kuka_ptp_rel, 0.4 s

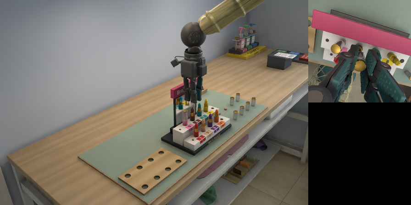R joints 149 20 29 109 -37 -57 40, 684 -133 1042, -1 0 -100, 0 -100 0, 16. Torso joints 555. Base. Camera 82 685 1519, 63 -64 -44, -73 -68 -5

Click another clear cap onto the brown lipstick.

PTP_REL {A1 -0.20, A2 -0.22, A3 0.15, A4 -0.05, A5 -0.01, A6 0.14, A7 0.21}
GRIP(0.0)
